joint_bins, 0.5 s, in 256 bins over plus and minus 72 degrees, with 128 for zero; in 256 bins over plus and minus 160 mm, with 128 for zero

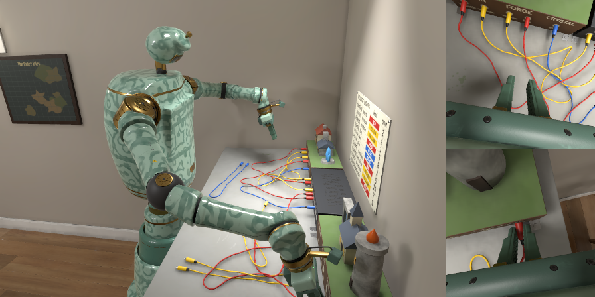R joints 58 51 -54 55 86 -64 16, 612 -509 45, 43 -1 -90, -2 -100 1, 11. L joints 64 69 -62 120 93 -95 77, 469 327 168, 34 -1 -94, -2 -100 0, 21. Torso joints 337. Base. Camera 517 -1057 641, -20 91 -36, 98 20 -5

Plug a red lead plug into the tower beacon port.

128 128 128 127 129 127 127 61 128 128 128 128 128 128 128 49 128 128 128 128
